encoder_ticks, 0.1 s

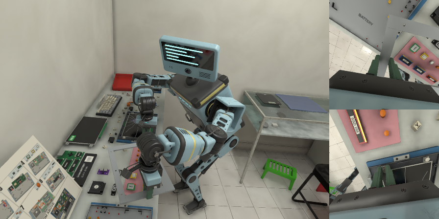R joints 136 -4 -91 79 100 -90 21, 481 105 42, 0 0 -100, 88 -47 0, 10. L joints 137 45 -84 42 85 -106 -8, 637 509 113, -1 1 -100, -9 -100 -1, 26. Torso joints 255. Base. Camera 862 983 742, -42 -77 -48, -89 44 9
3593,2001,1010,2950,3181,1028,2289,10,3610,2555,1091,2530,3011,846,1962,26,255,0,0,2048

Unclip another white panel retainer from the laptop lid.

3603,2046,1017,2969,3191,1014,2265,0,3608,2553,1091,2527,3011,848,1960,0,256,0,0,2048
